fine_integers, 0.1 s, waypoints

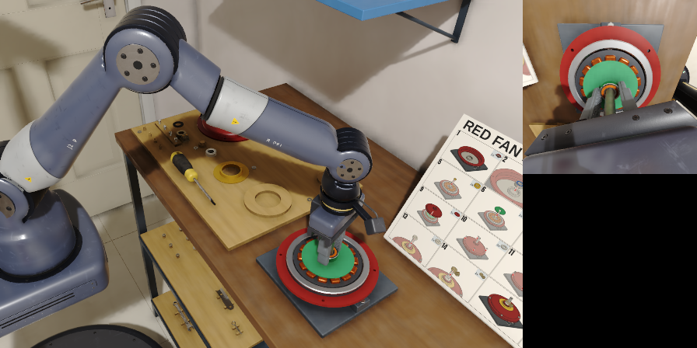R 508 -342 72, 0 0 -100, -96 -29 0, 33. Base. Camera 52 -738 715, 46 63 -62, 82 -57 3
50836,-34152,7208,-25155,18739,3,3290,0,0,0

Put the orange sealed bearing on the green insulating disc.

50836,-34152,7208,-25143,18725,35,4290,-32,-21,-2
